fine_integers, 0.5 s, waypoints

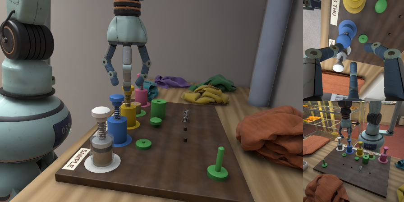R 321 -200 186, 0 0 -100, 91 -41 0, 49, tips 0 -33 146, 29 17 146, -28 16 146. Base. Camera 368 -687 297, 3 95 -31, 100 -2 4
32103,-20023,18583,-26391,-16976,-56,4949,0,-3276,14632,2855,1669,14638,-2806,1619,14606,0,0,0

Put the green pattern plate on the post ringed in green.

36167,-21620,13661,-29966,-9363,-31,4945,0,-3246,14636,2857,1679,14629,-2773,1615,14614,-7,0,0
